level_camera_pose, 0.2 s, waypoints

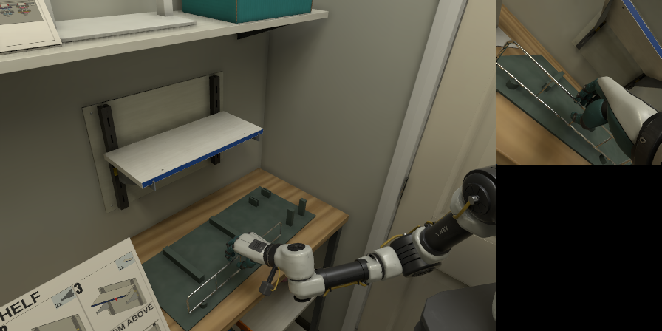R -9 757 698, -34 87 37, -76 -48 44, 18, tips 15 30 124, 21 63 125, 4 63 125, -12 65 122, -27 66 109. Base. Camera 830, 2 53 85, 100 -4 0
R498689425466587537424452544018t500500500i500500500m500500500r500500500l500500500 B500500500

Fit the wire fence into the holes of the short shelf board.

R498689425467586537424452544009t500505500i500495500m500495500r500494500l500495500 B499500500
